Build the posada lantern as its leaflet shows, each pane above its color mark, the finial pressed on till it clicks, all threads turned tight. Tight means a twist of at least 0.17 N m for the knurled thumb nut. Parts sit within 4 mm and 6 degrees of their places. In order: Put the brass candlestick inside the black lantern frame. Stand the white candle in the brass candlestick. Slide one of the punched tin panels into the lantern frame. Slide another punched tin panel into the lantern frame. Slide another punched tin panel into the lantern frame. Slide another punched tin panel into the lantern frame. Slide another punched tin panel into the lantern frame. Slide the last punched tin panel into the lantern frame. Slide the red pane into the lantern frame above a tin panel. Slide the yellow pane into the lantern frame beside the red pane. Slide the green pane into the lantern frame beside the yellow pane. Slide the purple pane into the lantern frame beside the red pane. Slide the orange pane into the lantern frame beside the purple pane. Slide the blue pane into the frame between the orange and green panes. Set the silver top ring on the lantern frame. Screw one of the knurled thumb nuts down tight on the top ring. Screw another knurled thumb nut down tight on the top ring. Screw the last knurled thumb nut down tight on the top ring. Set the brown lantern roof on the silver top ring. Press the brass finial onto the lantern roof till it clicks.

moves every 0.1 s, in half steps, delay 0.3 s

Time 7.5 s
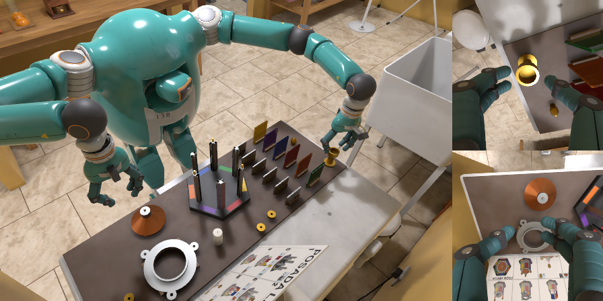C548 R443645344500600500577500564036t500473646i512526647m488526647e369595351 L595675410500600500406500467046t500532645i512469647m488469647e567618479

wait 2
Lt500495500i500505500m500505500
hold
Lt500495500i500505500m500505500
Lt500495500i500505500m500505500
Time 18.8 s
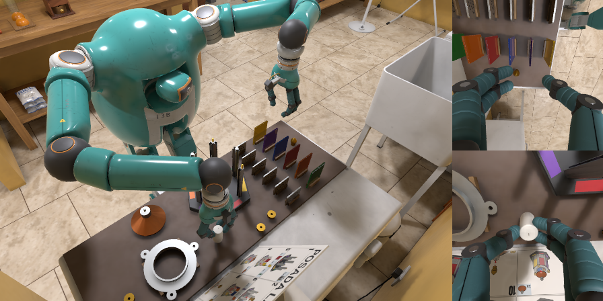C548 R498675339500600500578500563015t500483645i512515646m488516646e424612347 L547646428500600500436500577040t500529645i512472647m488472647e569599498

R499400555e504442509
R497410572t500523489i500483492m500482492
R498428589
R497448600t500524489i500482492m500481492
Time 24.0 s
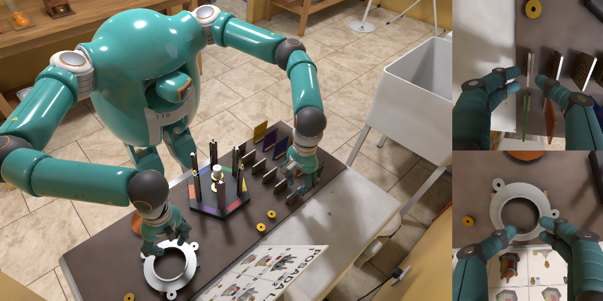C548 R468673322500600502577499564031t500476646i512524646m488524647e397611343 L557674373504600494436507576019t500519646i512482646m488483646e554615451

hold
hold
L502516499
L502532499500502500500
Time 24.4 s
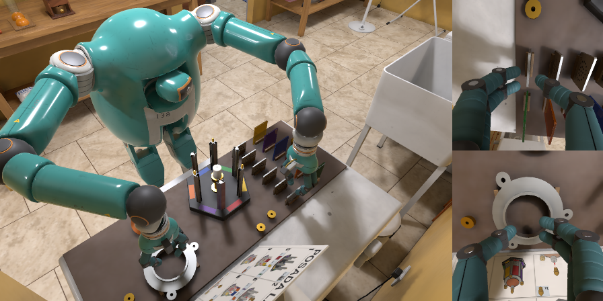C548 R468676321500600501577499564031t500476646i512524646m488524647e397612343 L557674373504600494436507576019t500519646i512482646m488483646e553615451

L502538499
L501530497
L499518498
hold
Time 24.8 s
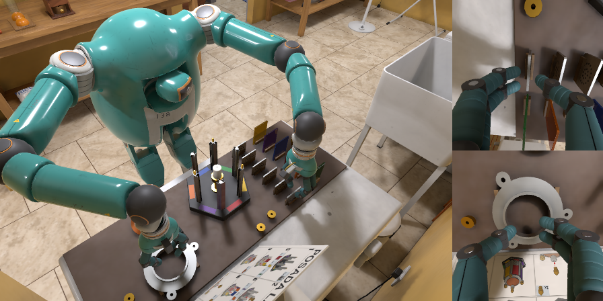C548 R468676321500600501577499564031t500476646i512524646m488524647e397612343 L557679373504600494437507577019t500519646i512482646m488483646e553618450

hold
Lt500495499i500504500m500503500
Lt500494499m500504500
Lt500494500i500505500
Lt500495500i500505500m500504500
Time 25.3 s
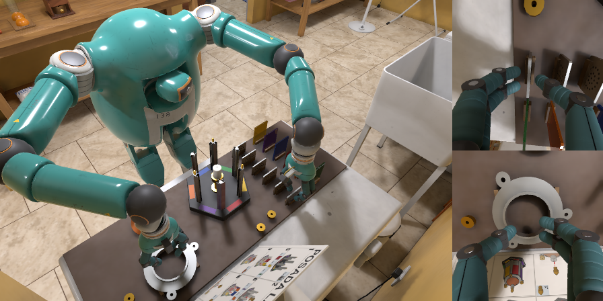C548 R468676321500600501577499564031t500476646i512524646m488524647e397612343 L557681373504600494437507577019t500519646i512482646m488483646e553619450

Lt500496500i500505500m500504500
Lt500495500i500505500m500504500
Lt500495500i500505500m500504500
Lt500496500i500505500m500504500
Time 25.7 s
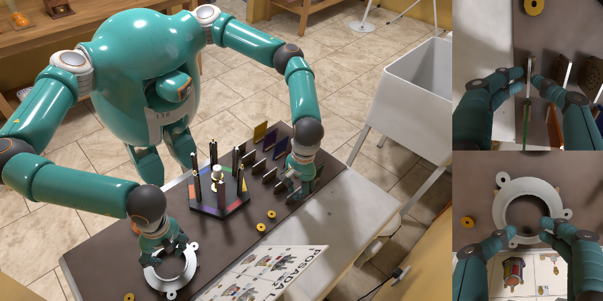C548 R468676321500600501577499564031t500476646i512524646m488524647e397612343 L557681373504600494437507577008t500512645i512488646m488487646e553619450

Lt500501500i500500499m500504500
Lt500494497i500505497m500504498
Lt500482490i500514493m500512494
Lt500472483i500521490m500519490
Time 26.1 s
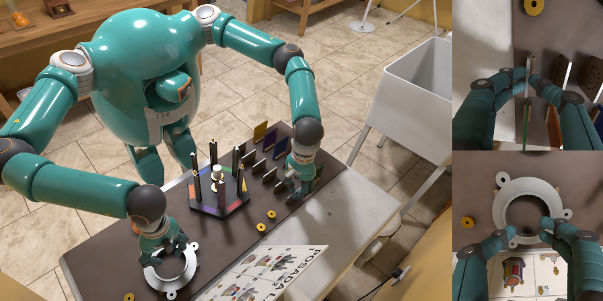C548 R468676321500600501577499564031t500476646i512524646m488524647e397612343 L557681373504600494437507577001t500509646i512491647m488490647e553619450

L500496500t500470481i500523488m500521489
L500478500t500472482i500523488m500521489
L498452501
L493422503
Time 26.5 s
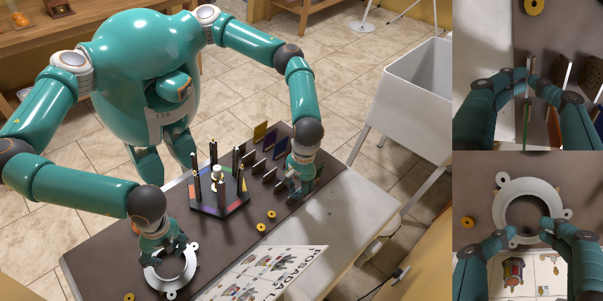C548 R468676321500600501577499564031t500476646i512524646m488524647e397612343 L557681373504600494437507577000t500507645i512492646m488492646e553619450

L483402506
R500500500 L466394511
L448398517500500500500
L433410522
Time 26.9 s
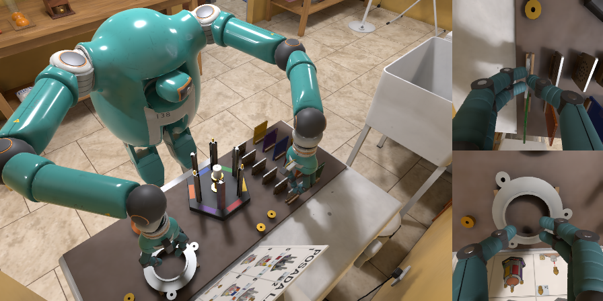C548 R468676321500600501577499564031t500476646i512524646m488524647e397612343 L556669373504600494436507577000t500507645i512492646m488492646e553611451

L419422526
L409436528
L399448530
L394462533
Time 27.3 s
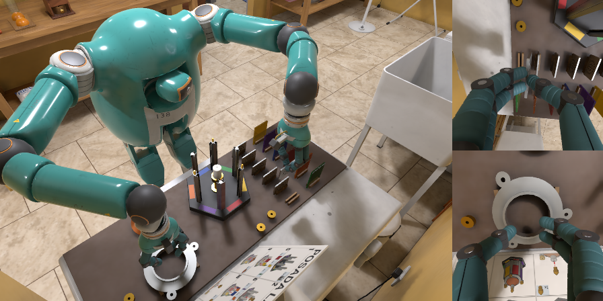C548 R468676321500600501577499564031t500476646i512524646m488524647e397612343 L543648377504600494437508577000t500507645i512492646m488492646e554601453

L391472536
L390482534
L390490534
L392500533e472484473
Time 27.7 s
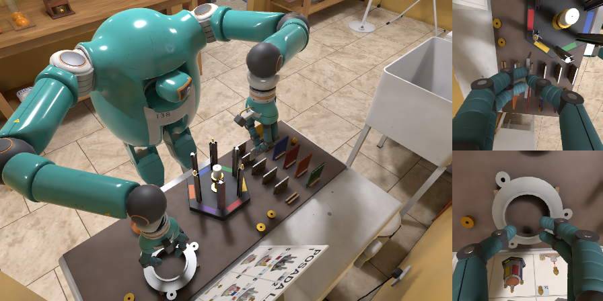C548 R468676321500600501577499564031t500476646i512524646m488524647e397612343 L522638383504600494437508577000t500507645i512492646m488492646e551595451

L400508532500502500500
L426512525
L450512516
L475508507m500522488
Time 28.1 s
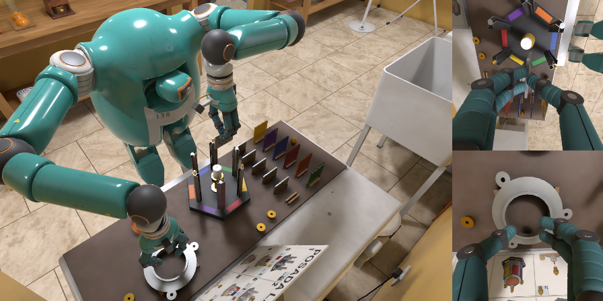C548 R468676321500600501577499564031t500476646i512524646m488524647e397613343 L498636390504600494437508577000t500507645i512492646m488492646e545592446

hold
hold
hold
Rt500492500i500508500m500508500 L500516500497498499500
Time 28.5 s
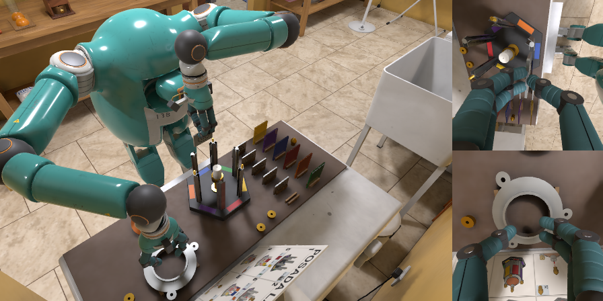C548 R468676321500600501577499564031t500476646i512524646m488524647e397612343 L488638393504600494437508577000t500507645i512492646m488492646e543592443

Rt500483500i500516500m500516500 L498530501497496497500
Rt500476500i500524500m500524500 L496532502497496497500
Rt500473500i500527500m500527500 L497526499
Rt500477500i500524500m500523500 L500526500
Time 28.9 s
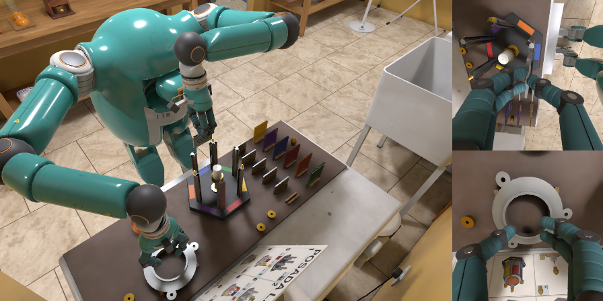C548 R468676321500600501577499564043t500469646i512529647m488530647e397612343 L488642393505600493436509576000t500507645i512492646m488492646e543594443

Rt500485499m500515499 L500534500
Rt500493499 L500556500
L500576500
L501586502
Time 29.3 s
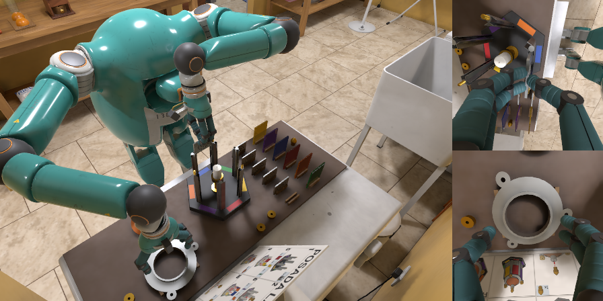C548 R468676321500600501577499564099t500441646i512558647m488557647e397612343 L488648393506599492435510576000t500507645i512492646m488492646e544597442

L498588501
L498580501
L500566500
L500546500
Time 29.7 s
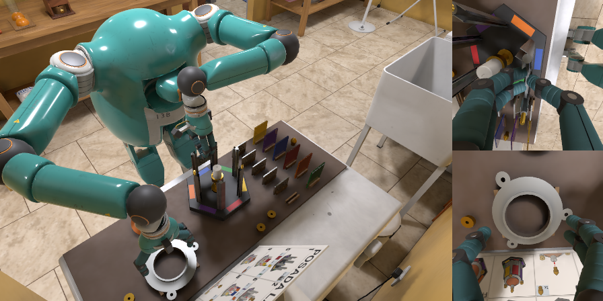C548 R468676321500600501577499564104t500439645i512560647m488560647e397612343 L488666393506599492435510576000t500507645i512492646m488492646e545607441

L500530500
L500514500
hold
hold
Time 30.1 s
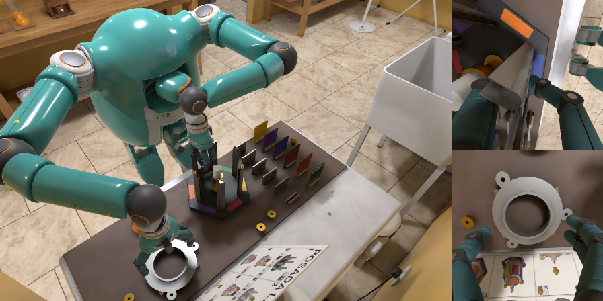C548 R468676321500600501577499564104t500439645i512560647m488560647e397612343 L488677393506599492436510576000t500507645i512492646m488492646e545614441

L500500500t500486493i500512495m500512495
L500498500t500501500i500501500m500501500
Lt500501500i500499500m500499500
Lt500502500i500497500m500497500
Lt500502499i500496499m500496499
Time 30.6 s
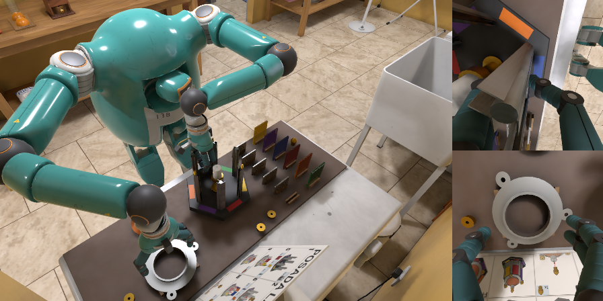C548 R468676321500600501577499564104t500439645i512560647m488560647e397612343 L488677393506599492435510576000t500508645i512492646m488492646e545614441

L500496500t500508500i500492500m500492500
L500474500t500509500
L500446500m500495501
L502414499
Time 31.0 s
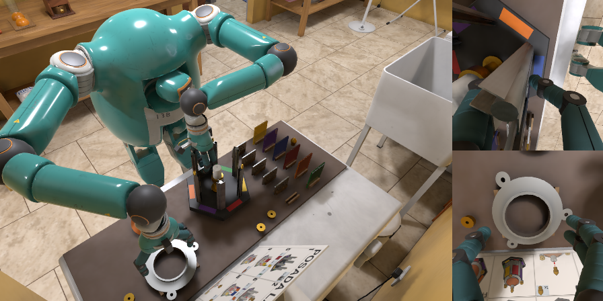C548 R468676321500600501577499564104t500439645i512560647m488560647e397612343 L488677393506599492435510576007t500511645i512488646m488488646e545614441

L504394498
L512386497
L530394493
L566428486
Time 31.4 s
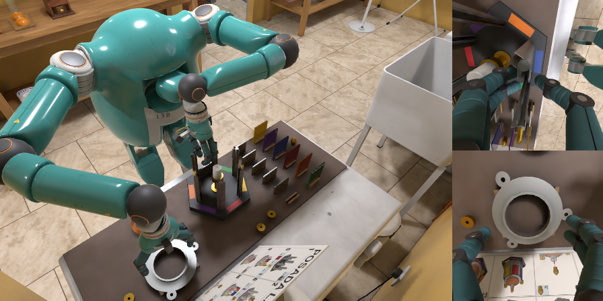C548 R468676321500600501577499564104t500439645i512560647m488560647e397612343 L488660393506599491436511576019t500519645i512483647m488483647e545604442

L601466481503500501500
L619500477
L621518476
L617534478502500499500
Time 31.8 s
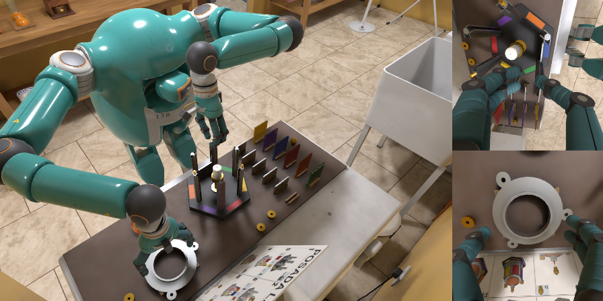C548 R468676321500600501577499564104t500439645i512560647m488560647e397612343 L501644391506600492436510576019t500519645i512482647m488483647e549597448

L613544477
L608556477500500500500
L603564480501502502500
L587578485
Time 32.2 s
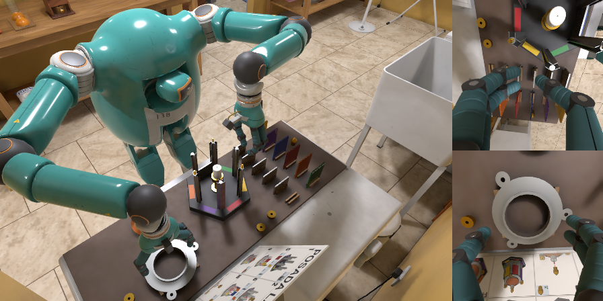C548 R468676321500600501577499564104t500439645i512560647m488560647e397612343 L527650386505600493435508576019t500519645i512482647m488483647e556602456

L569584487
L540574491e503530501
L518554496
L504528500
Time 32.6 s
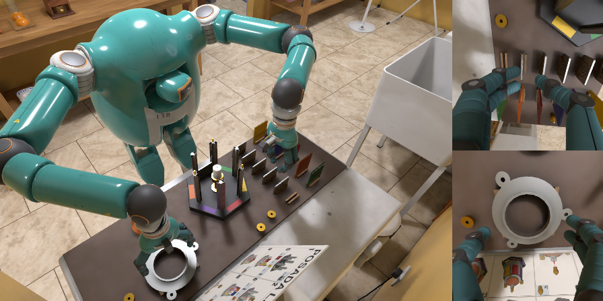C548 R468676321500600501577499564104t500439645i512560647m488560647e397612343 L547666383504600494436507577019t500519645i512482647m488483647e559611459

hold
L500500500
hold
L500504500
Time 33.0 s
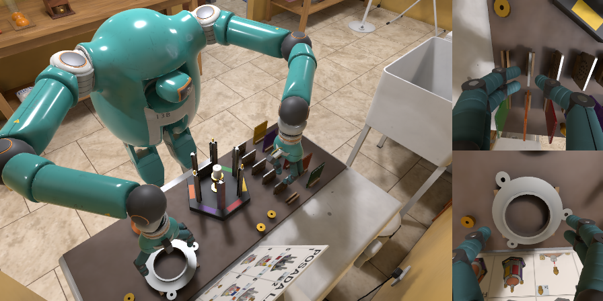C548 R468676321500600501577499564104t500439645i512560647m488560647e397612343 L549674382504600494436508577019t500519645i512482647m488483647e559614459

L500518500
L500532500
L500538500
L499534498
L498520501
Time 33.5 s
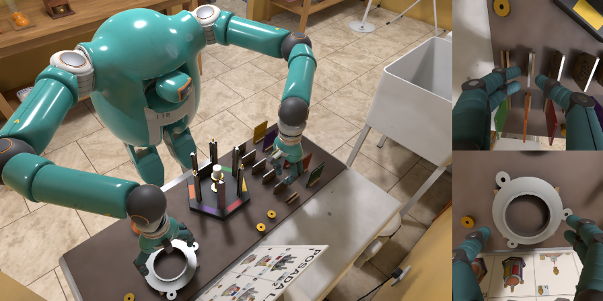C548 R468676321500600501577499564104t500439645i512560647m488560647e397612343 L549676382505600494436507577019t500519645i512482647m488483647e559616459

hold
L500500500
hold
Lt500497500i500504500m500504500
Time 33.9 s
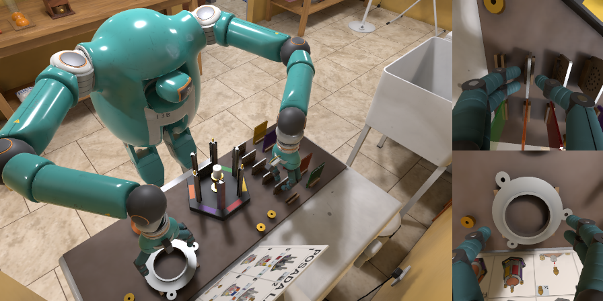C548 R468676321500600501577499564104t500439645i512560647m488560647e397612343 L549682382504600494436508577019t500519645i512482647m488483647e559618459

Lt500496500i500505500m500505500
Lm500505500
Lt500496501i500505500m500505500
Lt500496501i500505500m500505500
Lt500496500i500505500m500505500
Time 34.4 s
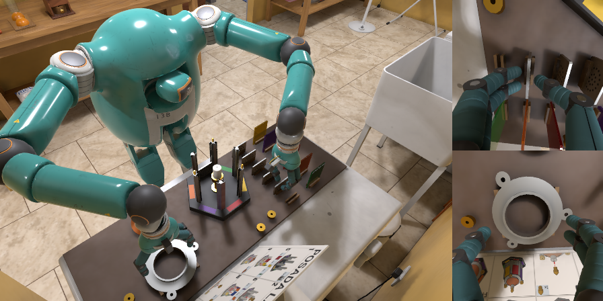C548 R468676321500600501577499564104t500439645i512560647m488560647e397612343 L549682382504600494436508577013t500516645i512486647m488486647e559618459

Lt500494500i500505500m500505500
Lt500494500i500505500m500505500
L500496500t500499500i500502500m500502500
L500478500t500489494i500509495m500509495
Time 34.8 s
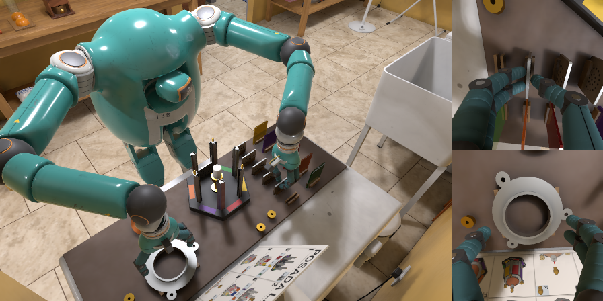C548 R468676321500600501577499564104t500439645i512560647m488560647e397612343 L549682382504600494436508577004t500512646i512491647m488491647e559618459

L498452501t500478487i500517491m500518490
L491422500500496500500t500471480i500523486m500524486
L482402499502492499500t500472482i500522488m500522488
L466396498502484499500t500472482m500523487
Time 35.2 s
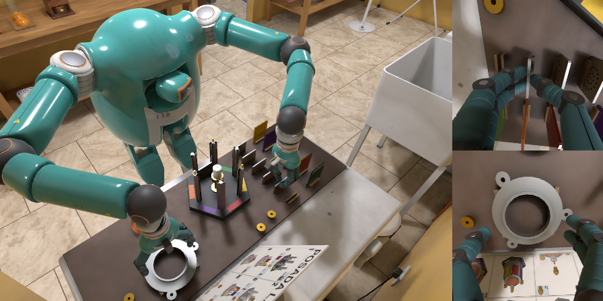C548 R468676321500600501577499564104t500439645i512560647m488560647e397612343 L549679382504600494436508577000t500510646i512493646m488493647e559616459

L450400496501476502500i500523488
L432408496501470502500
L421416494502464499500
L409428493502460499500
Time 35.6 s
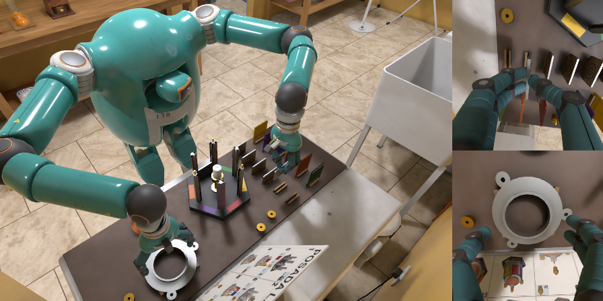C548 R468676321500600501577499564104t500439645i512560647m488560647e397612343 L543658382505600494430507571000t500508644i512493646m488494646e557605457

L401438494501456502500
L395450495501452502500
L392460494500450500500
L389472493500448500500
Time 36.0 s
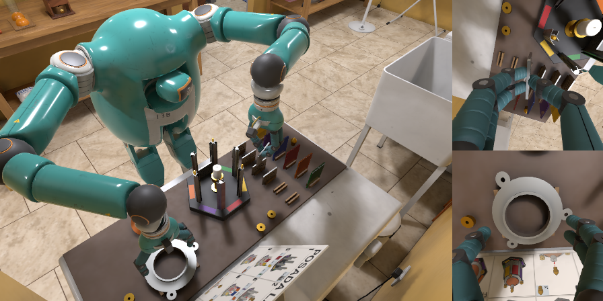C548 R468676321500600501577499564104t500439645i512560647m488560647e397612343 L525641381506600496413507549000t500508644i512493646m488494646e549595449

L387482494500448500500
L390500495500450500500
L401516494499454498500
L432530496500468500500
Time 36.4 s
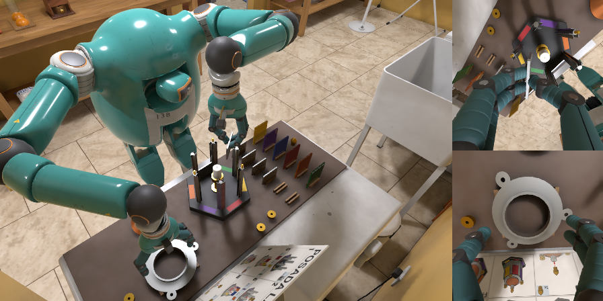C548 R468676321500600501577499564104t500439645i512560647m488560647e397612343 L502633379506600499401506513000t500508644i512493646m488494646e537589439

L466534498500482500500
L489522500
hold
L500500500
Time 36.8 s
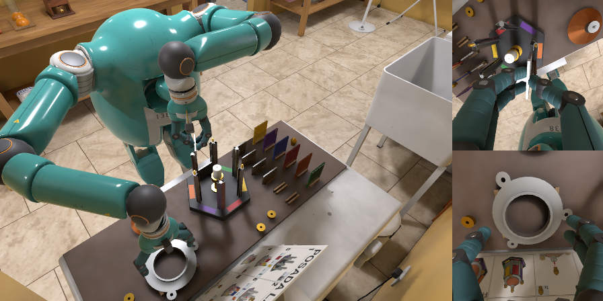C548 R467676321500600501577499564104t500439645i512560647m488560647e397612343 L483637378507600501401507485000t500508644i512493646m488494646e528590432

hold
L500502500
L499516498499500498500
L499528498498500496500
L500532500
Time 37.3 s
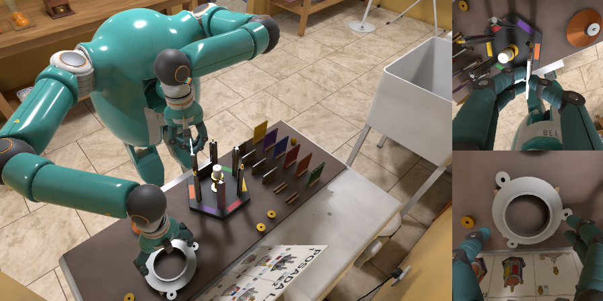C548 R468676321500600501577499564104t500439645i512560647m488560647e397612343 L483639378507600501402507483000t500508644i512493646m488494646e528590432

L500526500
L500526500
L500534500
L500554500
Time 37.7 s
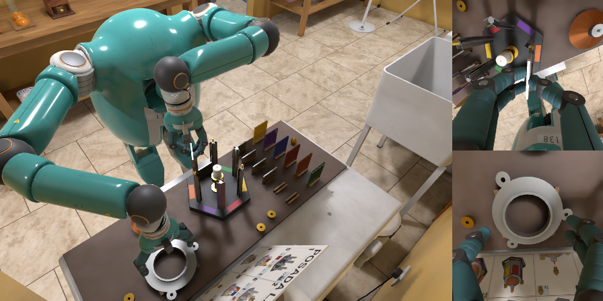C548 R468676321500600501577499564104t500439645i512560647m488560647e397612343 L483644378509600500402509483000t500508644i512493646m488494646e528593432

L498574501
L500588500
L500590500
L500580500e501536497
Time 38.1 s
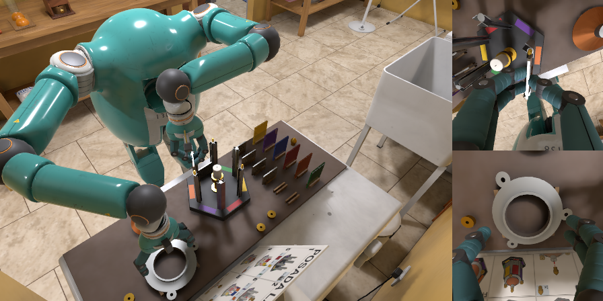C548 R468676321500600501577499564104t500439645i512560647m488560647e397612343 L483654378509600500402509483000t500508644i512493646m488494646e529599431

L498568501
L498548501
L501532502
L500514500
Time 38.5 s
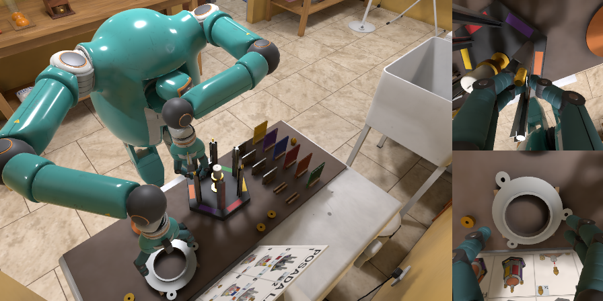C548 R468676321500600501577499564104t500439645i512560647m488560647e397612343 L483672378509600500402509483000t500508644i512493646m488494646e529608430

hold
hold
Lt500473483i500523487
Lt500479488i500518491m500518491
